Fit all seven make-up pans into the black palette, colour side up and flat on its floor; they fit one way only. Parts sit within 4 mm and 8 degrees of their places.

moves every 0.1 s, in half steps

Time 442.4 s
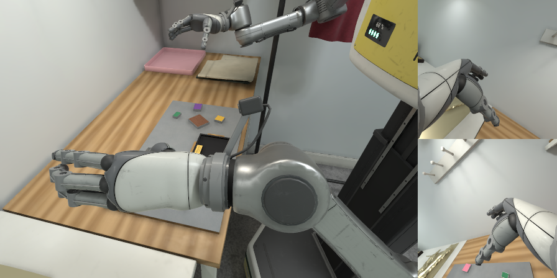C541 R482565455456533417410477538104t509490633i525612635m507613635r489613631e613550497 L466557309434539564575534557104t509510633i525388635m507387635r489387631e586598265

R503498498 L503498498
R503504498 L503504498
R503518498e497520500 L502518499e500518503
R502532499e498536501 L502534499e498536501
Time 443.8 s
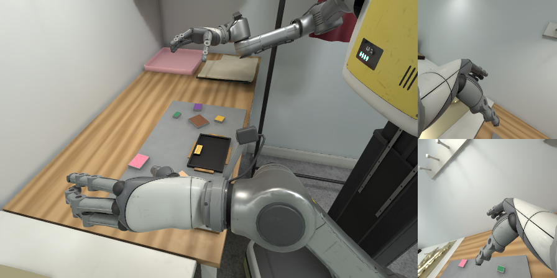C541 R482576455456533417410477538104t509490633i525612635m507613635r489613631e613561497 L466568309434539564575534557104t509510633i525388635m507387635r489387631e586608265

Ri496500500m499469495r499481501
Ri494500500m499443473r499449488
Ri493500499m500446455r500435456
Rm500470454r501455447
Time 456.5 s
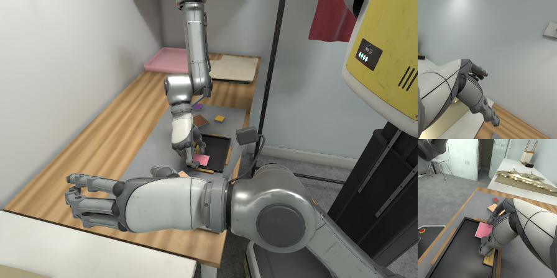C541 R493630377541590488472500404021t515524622i518576624m507547573r489544565e494511449 L466568308434539564575534557104t509510633i525388635m507387635r489387631e586609265

Rt499502500i500498500
Rt500501500i500499500
R503494500t500499500i500501500
R503490500
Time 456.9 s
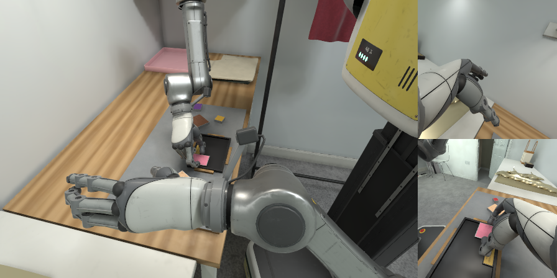C541 R493630377541590488472500404022t515524623i518576624m507547573r489544565e494511449 L466568308434539564575534557104t509510633i525388635m507387635r489387631e586609265

R504482505500504500500t500498500i500502500
R507472513500512500500t499496500i499504500m500500503r500499503
R510474520500524500500t499497500m500500505r500499504
R515486528500534500500m500500505r500499505
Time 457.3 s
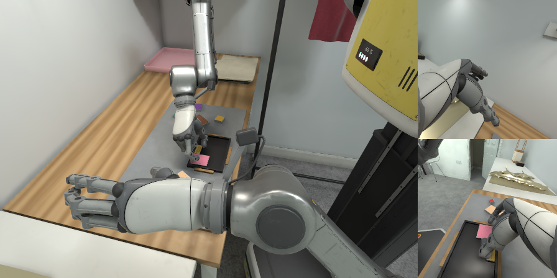C541 R494625379539590483459500409027t515521623i517580624m507547577r489543568e499511460 L466569308434538564575534557104t509510633i525388635m507387635r489387631e587608265

R517492534501540502500m500500504e617604652
R518492542502544503500r500500502e635614637
R515494548502548506500e633598602
R517496547501550504500m500500501e628582578
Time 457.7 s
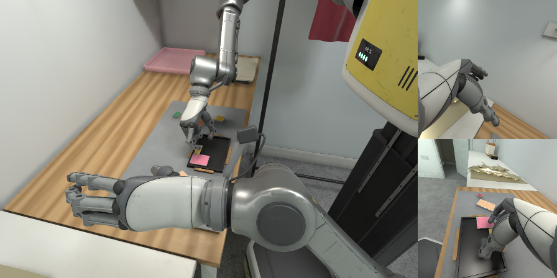C541 R497624389530592473431501427027t515520623i517580624m507547580r489543571e526531488 L466568309434539564575534557104t509510633i525388635m507387635r489387631e586609265

R522498551502554503500
R524500557502558503500
R527500565502562503500
R529502568502564503500
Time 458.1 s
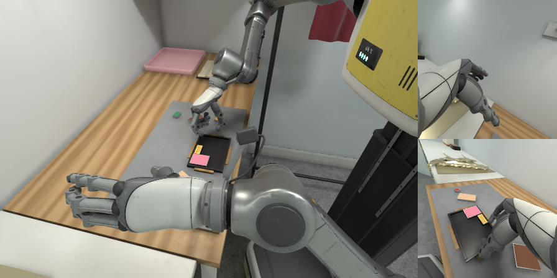C541 R501623402514593466407501464027t515520623i517580624m507547580r489543571e554545500 L466568309434539564575534557104t509510633i525388635m507387635r489387631e586608265

R531502571502566503500
R533502573504564502500e597522514
R532502575506564501500e583514509
R532502575504564499500e577514504
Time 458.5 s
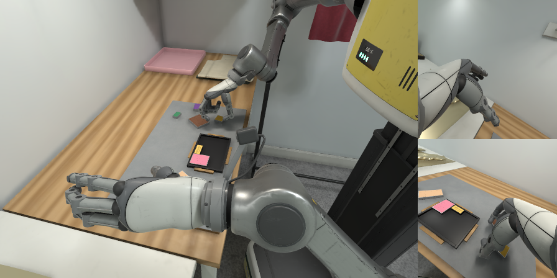C541 R506624420497594466401501512027t515520623i517580624m507547580r489543571e576549504 L466568309434539564575534557104t509510633i525388635m507387635r489387631e586609265

R533504573504560499500e567512501
R530506569504554499500e554508500
R524508557503540500500e539504499
R518508542503526500500
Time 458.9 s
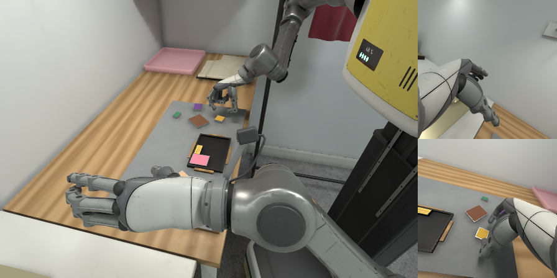C541 R511625434486595471411501546027t515520623i517580624m507547580r489543571e589549505 L466568309434539564575534557104t509510633i525388635m507387635r489387631e586609265

R512508523503514500500
R506506508
R504504502
hold
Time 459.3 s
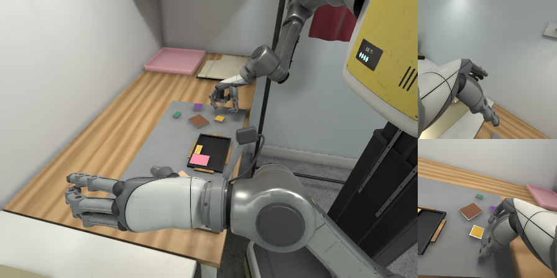C541 R512626437485595472413500549027t515520623i517580624m507547580r489543571e591549505 L466568309434539564575534557104t509510633i525388635m507387635r489387631e586609265

hold
hold
hold
hold
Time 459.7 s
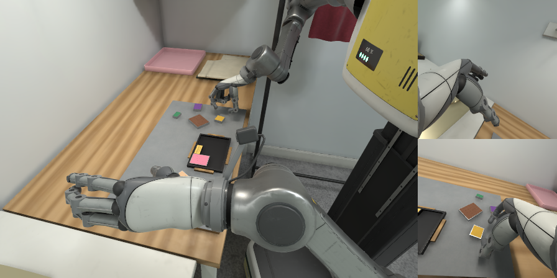C541 R512626437485595472413500549027t515520623i517580624m507547580r489543571e591549505 L466568309434539564575534557104t509510633i525388635m507387635r489387631e586609265

hold
R502498496
hold
hold
hold
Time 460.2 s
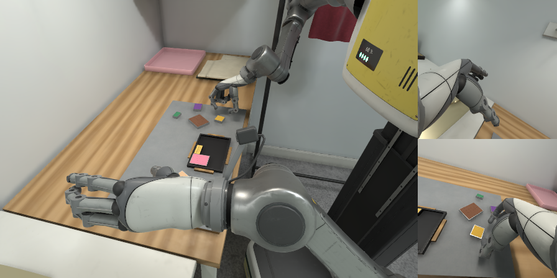C541 R512626436485595472413500549027t515520623i517580624m507547580r489543571e591549505 L466568309434539564575534557104t509510633i525388635m507387635r489387631e586609265

R497504490t501503500i501496500
R493508483t501505500i501495500
R492512479500498500500
R492516479t500502499i500497499m500500499
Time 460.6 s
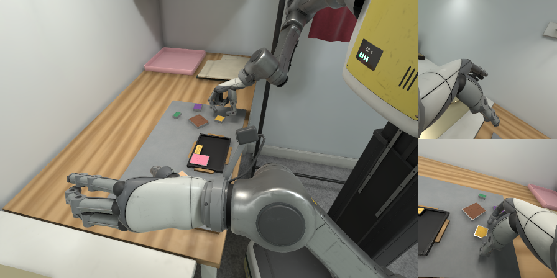C541 R511628434485595472412500548021t515524623i517576624m507547580r489543571e590554503 L466568309434539564575534557104t509510633i525388635m507387635r489387631e586609265

R494516482t500505498i500494498m500500497r500501498
R496514488t500501500i499500500m500501500r500500501
R498508494i500502501m500500501r500500501
R502504496
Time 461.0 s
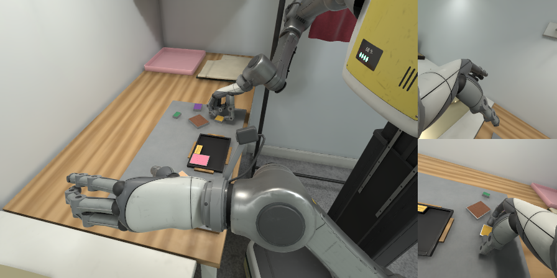C541 R509631431485595472412500548018t516526622i517575623m507547579r489543571e589559501 L466568309434539564575534557104t509510633i525388635m507387635r489387631e586609265

R503502498
hold
R502498499
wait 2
Rt501504500i500496500
Rt501505500i500495500
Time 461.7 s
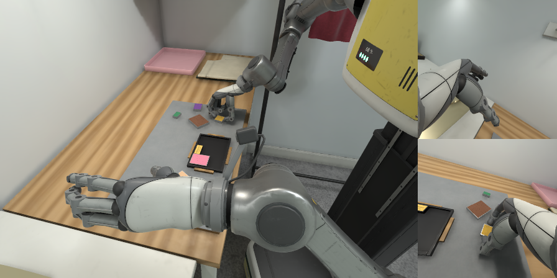C541 R509632431485595472412500548018t516527622i518575624m507547580r489543571e590560501 L466568309434539564575534557104t509510633i525388635m507387635r489387631e586609265

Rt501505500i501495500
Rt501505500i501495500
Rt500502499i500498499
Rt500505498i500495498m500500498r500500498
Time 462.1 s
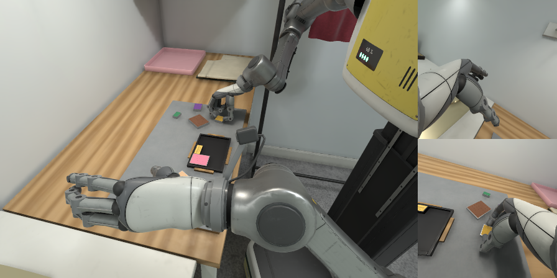C541 R509632431485595472412500548013t516530623i518571624m507547580r489543571e590559501 L466568309434539564575534557104t509510633i525388635m507387635r489387631e586609265

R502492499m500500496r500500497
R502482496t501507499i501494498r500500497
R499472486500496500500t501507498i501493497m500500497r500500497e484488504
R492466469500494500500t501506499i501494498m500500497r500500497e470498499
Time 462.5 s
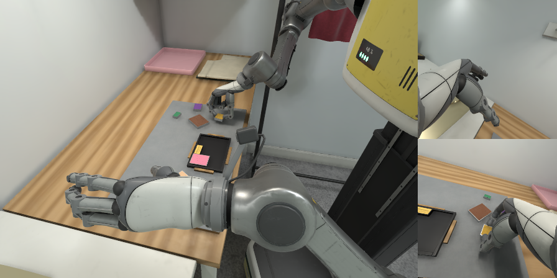C541 R509628429485595472411500547013t516530623i518571624m507547575r489544567e588558501 L466568309434539564575534557104t509510633i525388635m507387635r489387631e586609265

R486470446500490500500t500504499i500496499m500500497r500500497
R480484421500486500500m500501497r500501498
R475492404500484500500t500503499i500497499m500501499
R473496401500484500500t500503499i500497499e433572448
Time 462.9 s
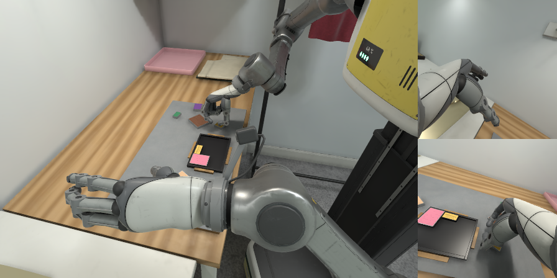C541 R504625411488595470407500537007t517534622i518567623m507548572r489544565e579569495 L466568309434539564575534557104t509510633i525388635m507387635r489387631e586608265

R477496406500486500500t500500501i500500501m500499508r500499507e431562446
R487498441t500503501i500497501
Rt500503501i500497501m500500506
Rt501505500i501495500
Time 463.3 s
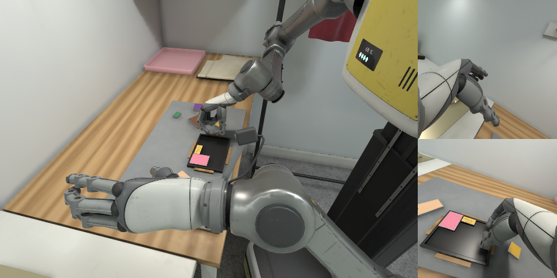C541 R501625401490595470406500533002t517537622i519564624m507547580r489543571e569578487 L466568308434539564575534557104t509510633i525388635m507387635r489387631e586609265

R503498500t501505500i501495500
Rt501505500i501495500
Rt501505500i500495500
R503496500500502500500t499496500i499504500
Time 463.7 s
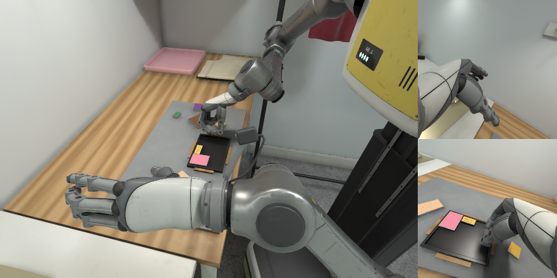C541 R501625401490595470406500533000t518543622i519559624m507547580r489543572e569578487 L466569308434539564575534557104t509510633i525388635m507387635r489387631e586609265

R506490508500504500500t499491500i499509500
R512488521501510502500t498488500i498512500
R520490535501518502500t498488500i498511500
R528496549500524500500i499508500
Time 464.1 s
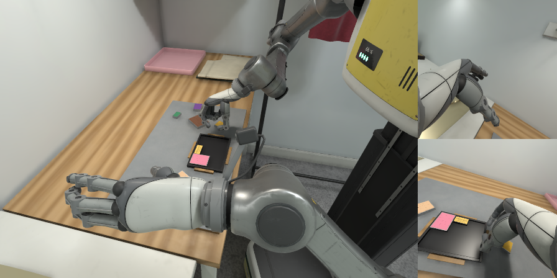C541 R504623407486595471410500543015t516529622i517573624m507547580r489543572e573577489 L466568309434539564575534557104t509510633i525388635m507387635r489387631e586609265

R534498564500526500500e549476524
R536502570500526500500e553468529
R535502566501524502500e552468524
R530506555503520500500
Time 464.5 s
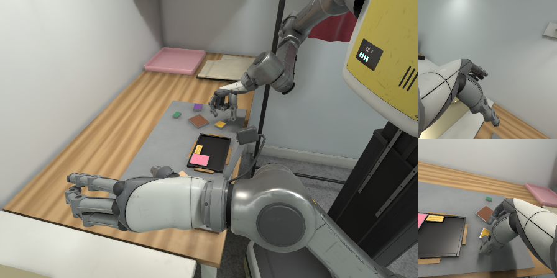C541 R511623422481595474419500559019t516526622i517575624m507547580r489543572e585570495 L466568309434539564575534557104t509510633i525388635m507387635r489387631e586609265

R522508541502514499500
R517510527500508500500
R509508513
R504506502
